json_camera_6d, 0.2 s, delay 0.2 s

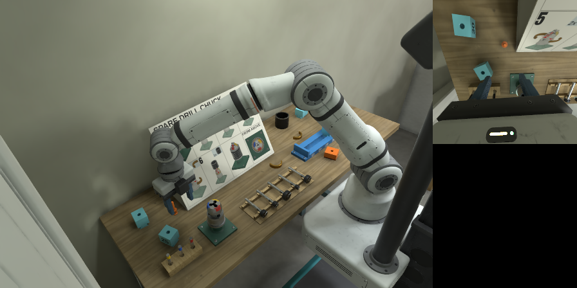R -106 174 897, 11 77 63, 72 -50 49, 62. Base. Camera 1690, -9 -78 -61
{"arm": {"position": [-0.106, 0.174, 0.897], "rotation": [-0.687, -0.402, 0.606, 0.719, -0.496, 0.486], "gripper": 0.062}, "base": [0.000, 0.000, 0.000]}

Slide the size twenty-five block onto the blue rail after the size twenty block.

{"arm": {"position": [-0.147, 0.226, 0.872], "rotation": [-0.862, -0.255, 0.439, 0.501, -0.567, 0.654], "gripper": 0.062}, "base": [0.000, 0.000, 0.000]}
